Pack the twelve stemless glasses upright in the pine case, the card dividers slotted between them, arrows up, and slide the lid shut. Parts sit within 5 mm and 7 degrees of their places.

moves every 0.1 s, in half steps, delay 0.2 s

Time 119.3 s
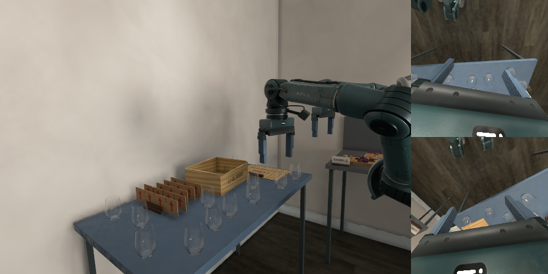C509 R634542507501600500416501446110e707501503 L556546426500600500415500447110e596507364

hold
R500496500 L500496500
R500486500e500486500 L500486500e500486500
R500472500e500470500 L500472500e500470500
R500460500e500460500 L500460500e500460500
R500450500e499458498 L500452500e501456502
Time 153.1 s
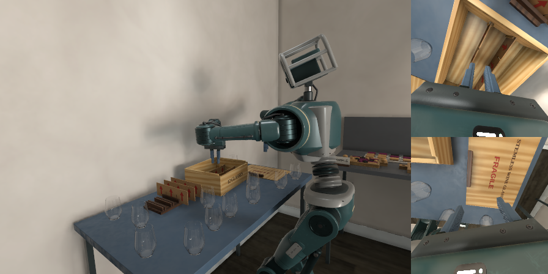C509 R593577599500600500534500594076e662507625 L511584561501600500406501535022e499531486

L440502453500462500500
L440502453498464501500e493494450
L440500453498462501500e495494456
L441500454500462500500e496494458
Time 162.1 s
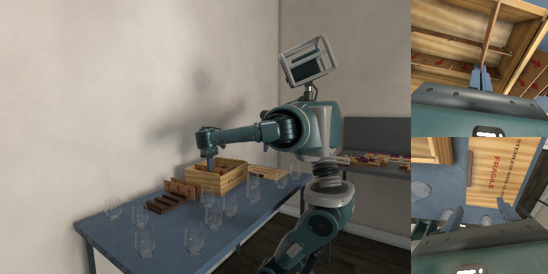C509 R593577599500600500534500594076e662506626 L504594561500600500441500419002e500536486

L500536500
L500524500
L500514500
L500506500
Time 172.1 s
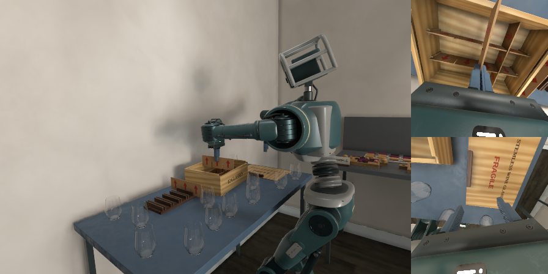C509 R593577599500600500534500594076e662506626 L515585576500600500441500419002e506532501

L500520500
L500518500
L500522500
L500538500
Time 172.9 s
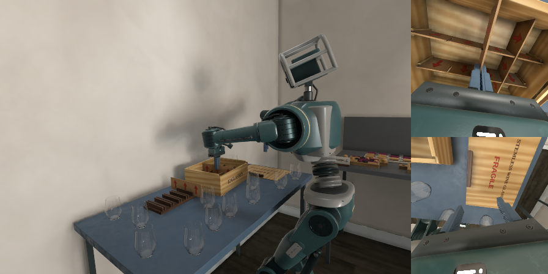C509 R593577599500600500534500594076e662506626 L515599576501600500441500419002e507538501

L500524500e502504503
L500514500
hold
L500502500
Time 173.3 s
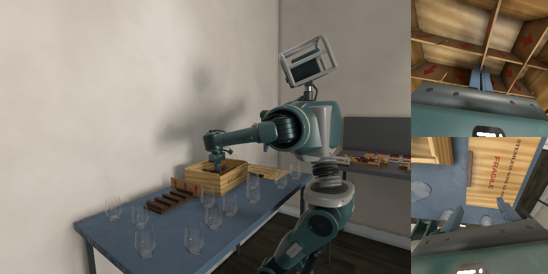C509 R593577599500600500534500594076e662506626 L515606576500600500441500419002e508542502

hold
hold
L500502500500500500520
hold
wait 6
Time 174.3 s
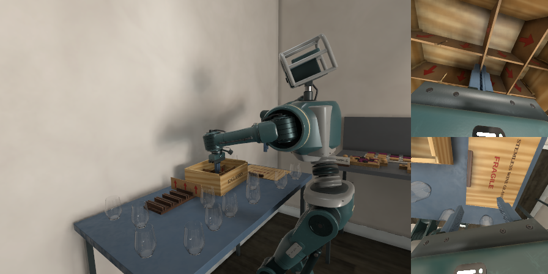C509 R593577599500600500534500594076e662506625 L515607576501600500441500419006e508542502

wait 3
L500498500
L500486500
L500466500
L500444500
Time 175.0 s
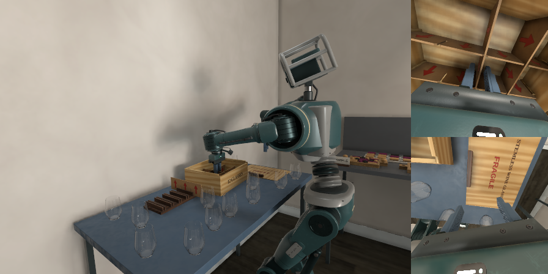C509 R593577599500600500534500594076e662506625 L515607576501600500441500419022e508542502

L500422500
L495420494
L484432485
L465452469
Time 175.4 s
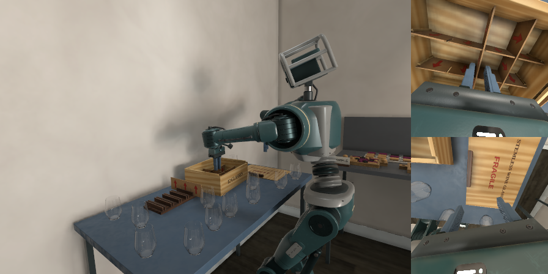C509 R593577599500600500534500594076e662506625 L515596576501600500441500419022e506537501

L442466449500502500500e473478443
L427482435e471486434
L422492428500502500500e474492427
L423500430500504500500e479496431
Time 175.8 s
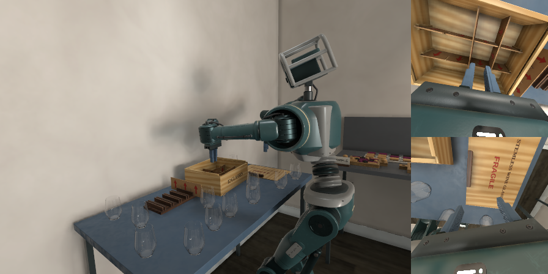C509 R593577599500600500534500594076e662506626 L508584570500600500440500420022e502531494

L420502430
L422504428
L422508428500502500500
L424520432
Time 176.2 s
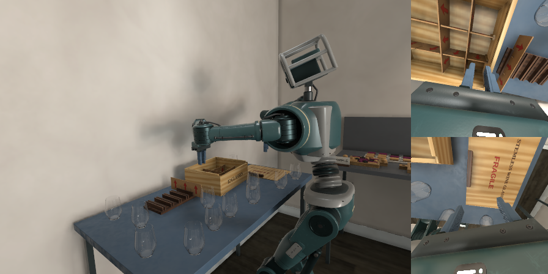C509 R593577599500600500534500594076e662507625 L491583554500600501439501421022e497530479

L428536436498502501500
L447546452
L470548473500502500500
L487542490e500512497
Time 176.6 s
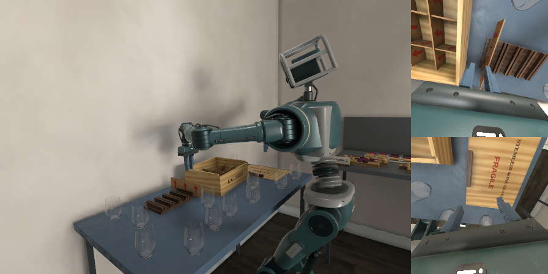C509 R593577599500600500534500594076e662507625 L476586541500600501438501422022e496532467

L495528496e500504503
L500514500
hold
hold
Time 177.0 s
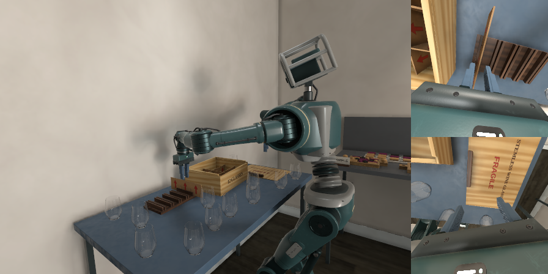C509 R593577599500600500534500594076e662506625 L470596536500600500437501423022e496535465

hold
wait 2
L500510500
L500520500
L500530500
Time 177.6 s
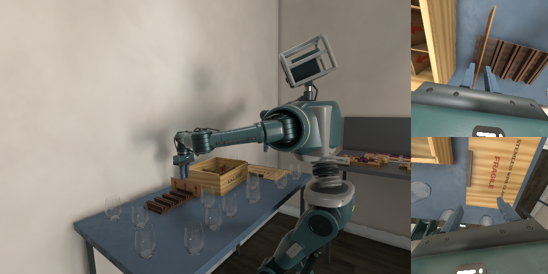C509 R593577599500600500534500594076e662506625 L471597536500600501437501422022e496535465

L500534500
L500530500
L500520500
hold
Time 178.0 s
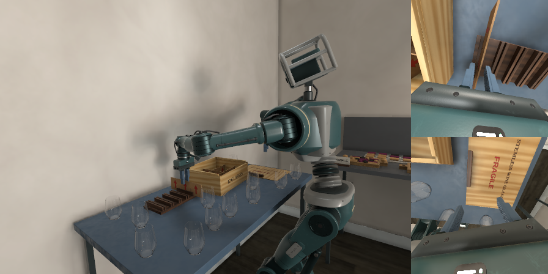C509 R593577599500600500534500594076e662506625 L471603536500600500437501422022e497538465

hold
hold
L500500500500500500478
hold
hold
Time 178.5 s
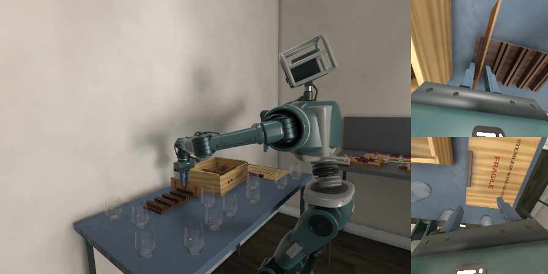C509 R593577599500600500534500594076e662506625 L471605536500600501437501422022e497539466

hold
hold
hold
hold
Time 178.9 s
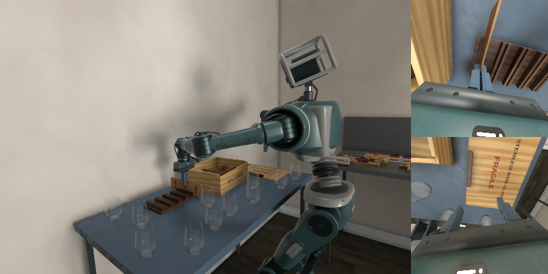C509 R593577599500600500534500594076e662506626 L471605536500600501437501422002e497539466

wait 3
L500488500
L500470500
L502444503
L506418505
L514404515e496456505
L526404525
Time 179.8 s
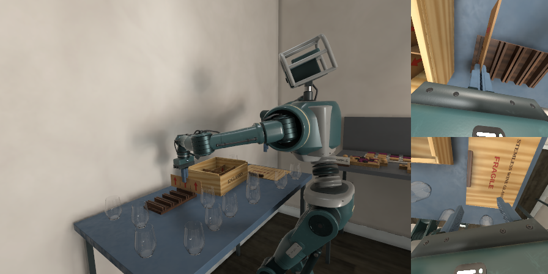C509 R593577599500600500534500594076e662506626 L471599536500600501437501423002e497537465

L543416541497498500500
L556436555
L566456566500498500500
L572474571
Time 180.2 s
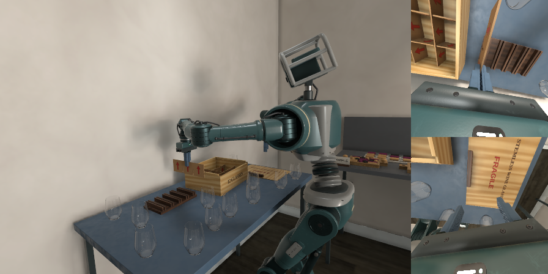C509 R593577599500600500534500594076e662506626 L475581540500600501437500422002e496528469

Re502500499 L575488574500498500500e513490565
L576496576500498500500e517490567
L576496576e522494573
L576496576502498499500e526498573
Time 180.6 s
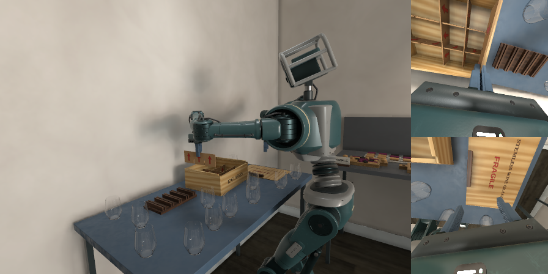C509 R593577599500600500534500594076e662506625 L491572556500600500438500421002e498525482

L576498576e532498573
L576500576500498500500e539496576
L575504574500498500500e544498577
L574506572e548500571
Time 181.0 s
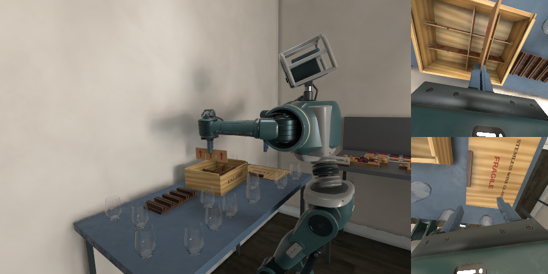C509 R593577599500600500534500594076e662506625 L506571571500600500440500420002e504524498

L561514562e545504561
L542524543501498502500
L525526524
L510522510
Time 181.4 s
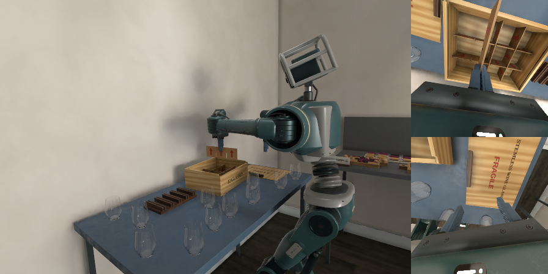C509 R593577599500600500534500594076e662506625 L523573588500600500440500420002e514524514

L501512502
hold
hold
hold
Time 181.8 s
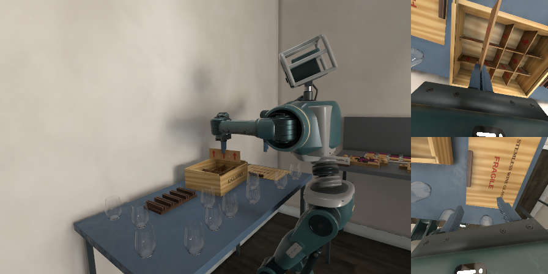C509 R593577599500600500534500594076e662506625 L527577591500600500441500419002e516527517

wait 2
L500504500
L500510500
L500514500
L498512501
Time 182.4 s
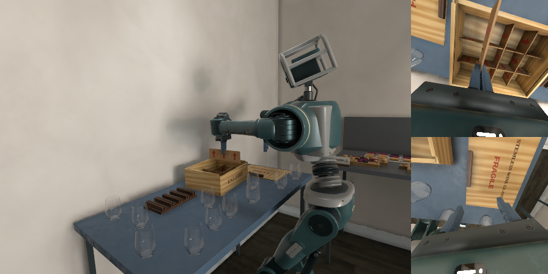C509 R593577599500600500534500594076e662506625 L527578591500600500441500419002e516527516

L497510502
L495510504
L497514502
L500518500
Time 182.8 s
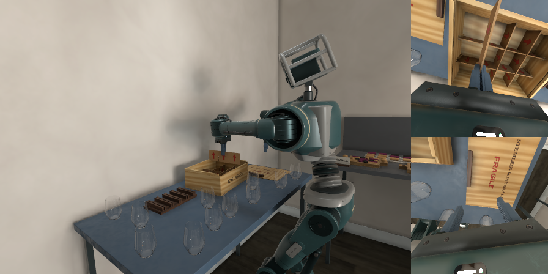C509 R593577599500600500534500594076e662506625 L526580591500600500441500419002e516528517

L500518500
L502514499
L502508499502500499500
hold
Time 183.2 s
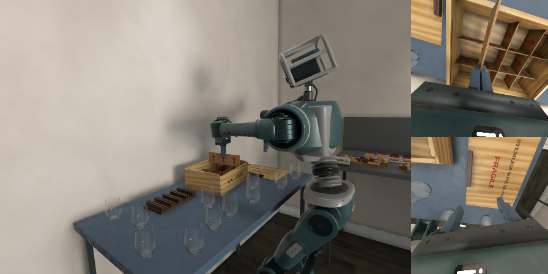C509 R593577599500600500534500594076e662506625 L526584591500600500441500419002e517530517

hold
hold
L500512500
L500524500
L500526500
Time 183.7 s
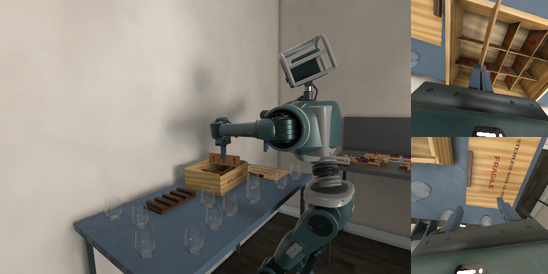C509 R593577599500600500534500594076e662506625 L526585591500600501441501419002e516531516

L500522500
L501520502
L501522502
L500536500
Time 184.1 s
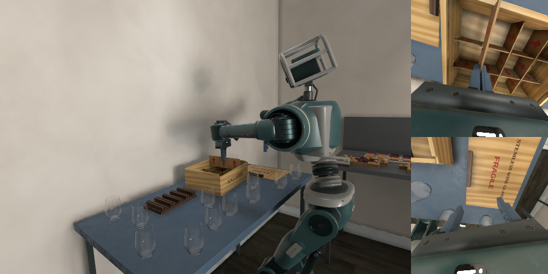C509 R593577599500600500534500594076e662506625 L526590591500600501441501419002e516533516

L500552500
L500556500e504522499
L500550500
L500536500
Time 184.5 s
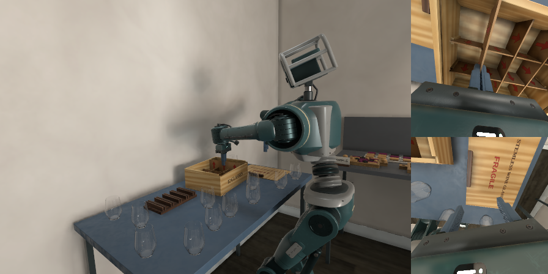C509 R593577599500600500534500594076e662506625 L526596591500600501441501419002e517538516

L500524500
L500512500
L500506500
hold
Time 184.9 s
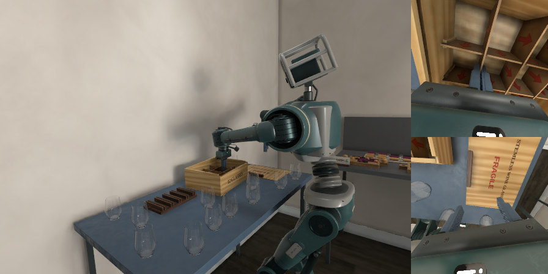C509 R593577599500600500534500594076e662506625 L526606591500600501441501419002e518541517

hold
L500504500500500500520
hold
hold
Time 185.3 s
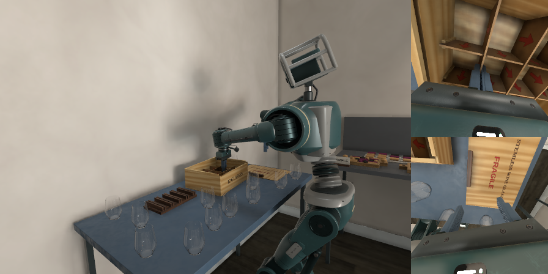C509 R593577599500600500534500594076e662506625 L526606591501600501441501419003e519541517

hold
hold
hold
L500498500
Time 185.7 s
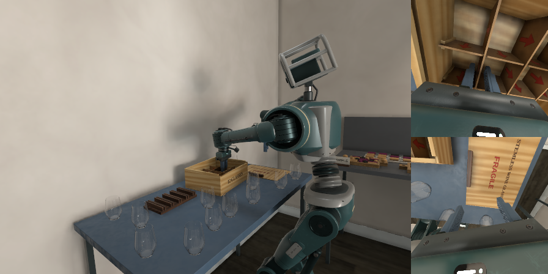C509 R593577599500600500534500594076e662506625 L526607591501600501441501419022e519542517

L500496500
L500486500
L500474500
L500454500
L500434500
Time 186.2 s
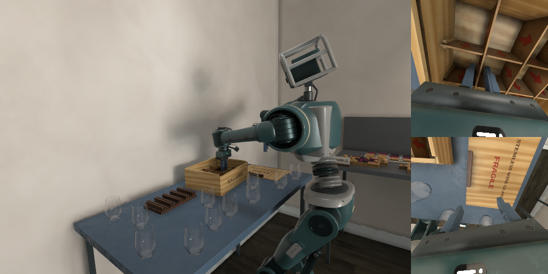C509 R593577599500600500534500594076e662506625 L526606591501600501441501419022e518541517

L500424500
L500428500e493456498
L500440500e496466498
L500456500500500500500e498478497
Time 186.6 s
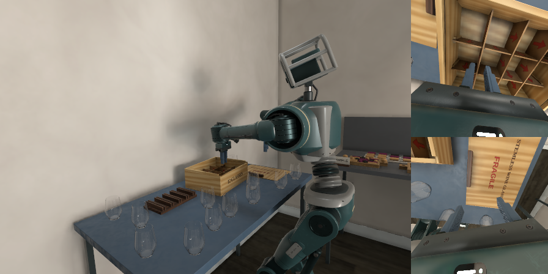C509 R593577599500600500534500594076e662506625 L526591591500600501441501419022e517535516

L498474501
hold
hold
hold
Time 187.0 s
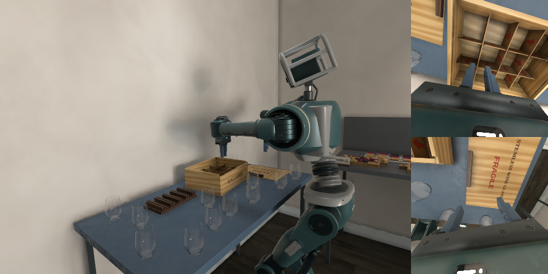C509 R593577599500600500534500594076e662506625 L526583591500600501441501419022e516529516

B499502500
B496508499
B493516499
B491524499
B489529498
